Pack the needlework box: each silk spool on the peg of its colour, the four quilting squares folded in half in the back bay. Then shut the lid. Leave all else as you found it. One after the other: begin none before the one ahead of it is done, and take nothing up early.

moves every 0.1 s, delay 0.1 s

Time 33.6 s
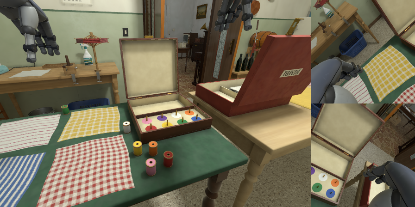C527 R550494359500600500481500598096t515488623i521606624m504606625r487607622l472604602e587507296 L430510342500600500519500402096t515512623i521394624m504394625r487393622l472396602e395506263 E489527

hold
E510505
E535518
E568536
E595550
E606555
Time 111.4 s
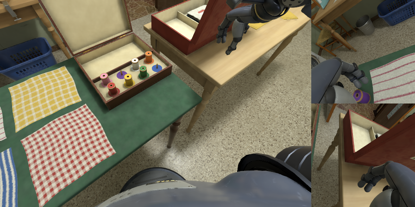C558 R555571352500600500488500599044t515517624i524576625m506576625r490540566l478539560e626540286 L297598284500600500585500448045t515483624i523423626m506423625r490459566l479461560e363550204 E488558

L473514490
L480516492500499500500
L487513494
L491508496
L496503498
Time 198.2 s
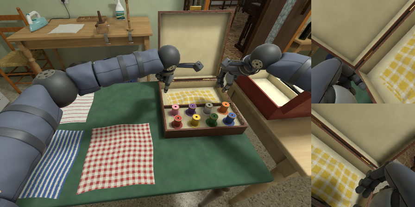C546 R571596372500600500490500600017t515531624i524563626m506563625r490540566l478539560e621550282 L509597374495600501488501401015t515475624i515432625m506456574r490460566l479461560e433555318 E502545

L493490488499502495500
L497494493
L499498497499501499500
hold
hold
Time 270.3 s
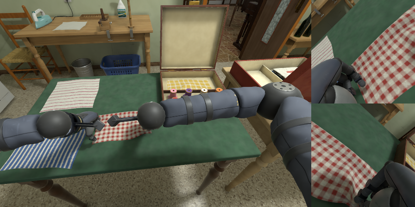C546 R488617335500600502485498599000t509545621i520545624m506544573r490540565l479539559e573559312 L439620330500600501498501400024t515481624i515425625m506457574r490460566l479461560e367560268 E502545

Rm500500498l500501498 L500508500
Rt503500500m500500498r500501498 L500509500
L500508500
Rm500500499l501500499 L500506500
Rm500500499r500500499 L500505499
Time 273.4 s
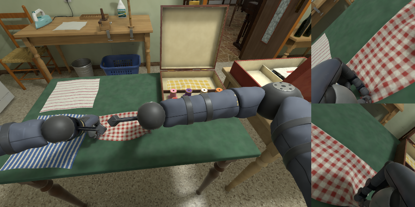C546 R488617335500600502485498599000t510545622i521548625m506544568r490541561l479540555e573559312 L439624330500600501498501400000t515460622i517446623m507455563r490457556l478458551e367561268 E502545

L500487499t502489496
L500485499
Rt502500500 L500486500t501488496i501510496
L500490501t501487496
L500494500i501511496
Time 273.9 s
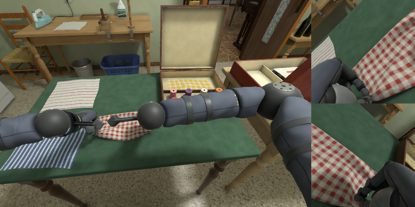C546 R488617335500600502485498599000t510545622i521548625m506544568r490541561l479540555e573559312 L439617330500600501498501400000t515461623i517447624m507455563r490457556l478458551e366559268 E502545

Ri501500500 L501497500i502511496
Lt501487495i502512495
Lt501486495
Rt502499500i500502500 Li502512495
Rm500500501r500500501l500500501 L500500500
Rt502500500
Rt502501500i500502501
Ri501502501r500500499l501500500
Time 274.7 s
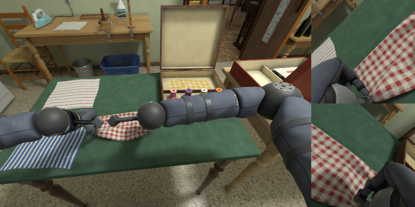C546 R488617335500600502485498599000t510544622i521546624m506544569r490541562l478540556e573559312 L439617330500600501498501400000t515461623i517447624m507455563r490457556l478458551e366559268 E502545

Rt502496501i501505502m500500501r499500500
R500501500t501486502i499513503m500500503r500500502l500500502
Rt501480502i498520503m500500505r500501503
R500501500t501484501i497519501r500500502
R501502500499501500500t502491500i498516500r500500502l500500501
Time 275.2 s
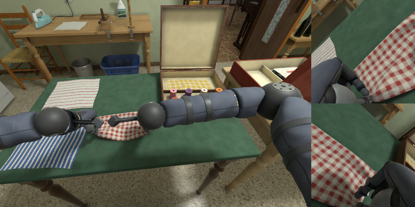C546 R488617335500600502485498599008t511529623i520560628m506543573r490541564l478540558e573559312 L439617330500600501498501400000t515461623i517447624m507455563r490457556l478458551e366559268 E502545

Rt502497500
R501501500i499501498
R500501500t501500501i498498499r500499501l501499501
R500503500i498498499
R500504500499501500500t501501500
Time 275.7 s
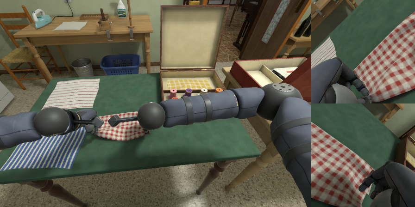C546 R488618335500600501486499599018t513524624i517570626m506544574r490540566l479539559e573560312 L439617330500600501498501400000t515461623i517447624m507455563r490457556l478458551e366559268 E502545

R501506500t501501500i499499499
R500509500500500500500t501501500i498499499
R500510500i499499500
R500510500
R500508500t501500500
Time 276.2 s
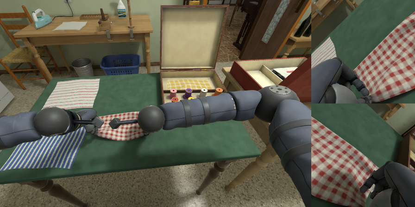C546 R488622335500600501486499599016t514525624i515568625m506544574r490540566l479539559e572562312 L439617330500600501498501400000t515461623i517447624m507455563r490457556l478458551e366559268 E502545

R500506500
hold
hold
hold
R500501500t500502500i500496499
R500502500501500500500t500504501i500494500
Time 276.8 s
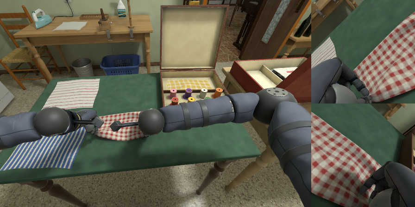C546 R488624335500600501486499599016t515525624i515568626m506544574r490540566l479539559e572563312 L439617330500600501498501400000t515461623i517447624m507455563r490457556l478458551e366559268 E502545

Rt500504500
R501502499t500505500i500495500
Rt500506500i500494500
Ri500494500
Rt500506500i501494500
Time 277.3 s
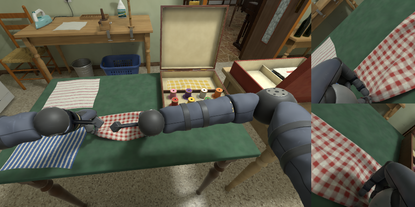C546 R488624335500600501486499599008t515529625i516559626m506544574r490540566l479539559e572563312 L439617330500600501498501400000t515461623i517447624m507455563r490457556l478458551e366559268 E502545

Rt500508499i501494500
Rt500508499i501494499
Rt500508499i501494499
Rt500507500i501495499
Rt500507499
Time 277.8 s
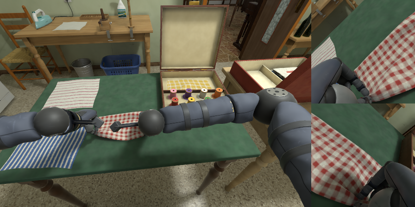C546 R488624335500600501486499599000t515536625i517551626m506544574r490540566l479539559e572563312 L439617330500600501498501400000t515461623i517447624m507455563r490457556l478458551e366559268 E502545

Rt500508499i500496499
Rt500510499
Rt500508498i500497499
R501501501t501513496i501492497m500500498r500500498l500500499
R501498501t501517494i502487495m500500497r500500497l500500497
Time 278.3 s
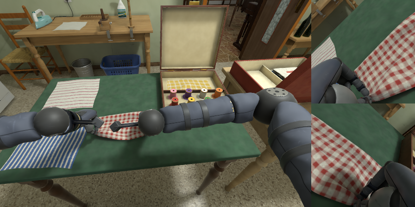C546 R488624335500600501486499599000t515537626i517551625m506544574r490540566l479539559e572563312 L439617330500600501498501400000t515461623i517447624m507455563r490457556l478458551e366559268 E502545

R501493501t502519494i503486495m500500497r500500497l501500497
R500488500m500500497r500500497l501501497
R500486500m500500497r500500497
R500487500m500500497r500500497l500500498
R500490500i496488495m500500497r500500497l500500498
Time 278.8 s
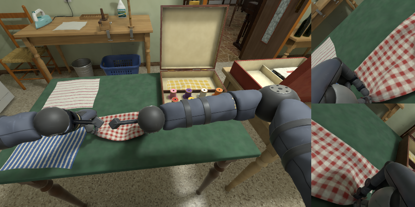C546 R488619335500600502486498599000t513540625i523548625m506544569r490540561l479540555e573560312 L439617330500600501498501400000t515461623i517447624m507455563r490457556l478458551e366559268 E502545

R500493500t504515495m500500497l500500498
Rm500500497r500501497l500501498
Rm500500497l500501498
hold
Rm500501498r499501499l500501499
